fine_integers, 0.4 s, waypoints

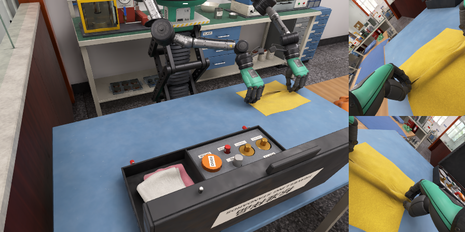R 507 104 15, 0 0 -100, 100 6 0, 0, tips 14 44 122, 20 57 125, 4 55 124, -13 52 122, -28 53 110. L 507 327 14, 0 0 -100, -100 4 0, 0, tips 16 -44 122, 20 -57 125, 4 -55 123, -13 -53 122, -27 -55 109. Base. Camera 1114 -537 546, -72 33 -61, 41 91 1
50717,10433,1470,21473,22880,33,0,1398,4427,12152,1951,5725,12522,398,5545,12443,-1264,5172,12183,-2804,5322,10966,50725,32735,1439,21802,-22582,47,0,1630,-4414,12158,2045,-5701,12461,419,-5455,12334,-1259,-5331,12182,-2747,-5535,10939,0,0,0

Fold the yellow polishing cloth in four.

50744,10265,2196,21507,22869,-136,0,1924,6921,10848,1952,3941,11759,478,4781,12088,-1264,5133,12182,-2794,5297,10964,50601,32866,2179,21778,-22543,-123,0,1929,-6873,10853,1978,-4065,11823,429,-4969,12136,-1258,-5275,12180,-2746,-5436,10939,4,-15,-2
